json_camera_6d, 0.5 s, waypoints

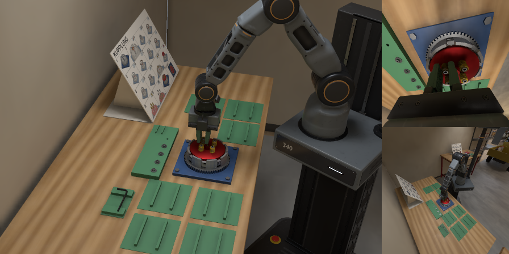R 41 34 1735, -3 83 56, 98 14 -16, 16. Base. Camera 1088, 4 -83 -56
{"arm": {"position": [0.041, 0.034, 1.735], "rotation": [0.207, -0.544, 0.813, 0.978, 0.139, -0.156], "gripper": 0.016}, "base": [0.000, 0.000, 0.000]}

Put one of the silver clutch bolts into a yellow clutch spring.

{"arm": {"position": [0.041, 0.022, 1.726], "rotation": [0.199, -0.545, 0.814, 0.980, 0.134, -0.150], "gripper": 0.031}, "base": [0.000, 0.000, 0.000]}
